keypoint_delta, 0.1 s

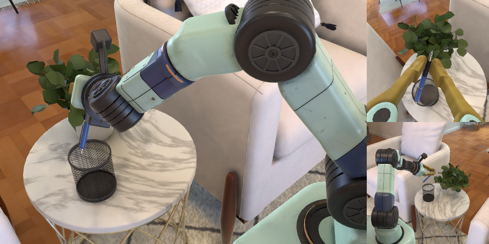R -158 401 557, -35 49 80, 91 38 17, 8. Camera 1104, -1 65 76, 100 1 0

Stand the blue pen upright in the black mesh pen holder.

R485509490504482511497474513
